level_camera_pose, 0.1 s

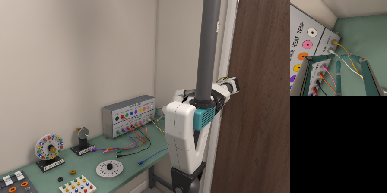R 105 637 1440, -44 69 57, 43 72 -54, 20, tips 0 -22 199, 11 7 199, -11 6 199. Base. Camera 716, 1 29 96, 100 -2 0
R526659610456569557543572446020t500500500i500500500m500500500 B500500500

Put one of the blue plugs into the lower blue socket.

R536657602473569568526573436020t500500499
